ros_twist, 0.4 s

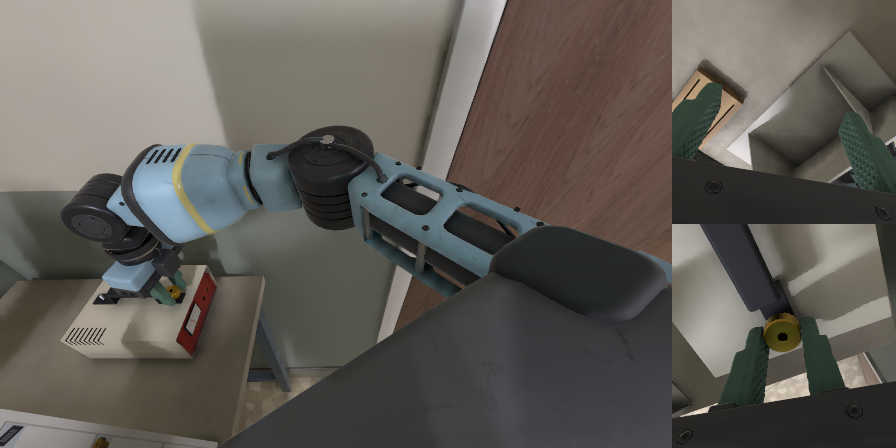R 512 81 117, 0 0 -100, 76 -65 0, 26. L 328 381 322, 0 0 -100, 0 -100 0, 90. Base. Camera 121 -42 565, 61 -36 -70, -51 -86 0

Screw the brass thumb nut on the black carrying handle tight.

right_twist: {linear: {x: -0.003, y: 0.009, z: 0.000}, angular: {x: 0.00, y: 0.00, z: -1.91}}
right_gripper: {position: 0.000}
left_twist: {linear: {x: 0.000, y: 0.000, z: 0.000}, angular: {x: 0.00, y: 0.00, z: 0.00}}
left_gripper: {position: 0.090}
cmd_vel: {linear: {x: 0.000, y: 0.000}, angular: {z: 0.000}}
